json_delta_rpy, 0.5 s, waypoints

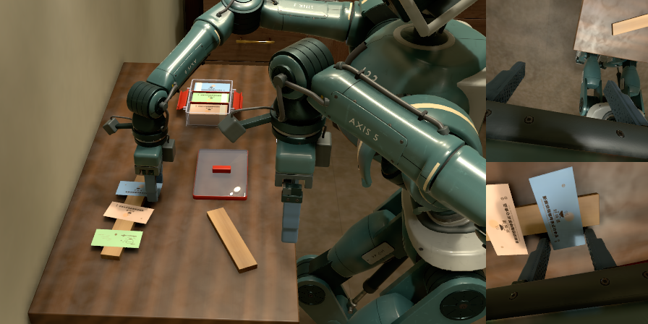R 513 8 21, 0 0 -100, 1 -100 0, 50. L 239 341 282, 0 0 -100, 0 -100 0, 110. Base. Camera 256 1009 849, 6 -80 -60, -100 -9 1

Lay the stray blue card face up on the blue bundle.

{"right": {"position": {"x": 0.1, "y": -0.1, "z": 0.0}, "grip": 0.40}, "left": {"position": {"x": 0.1, "y": 0.0, "z": 0.0}}, "base": {"forward": -0.1, "left": -0.1, "turn_left": 0.0}}
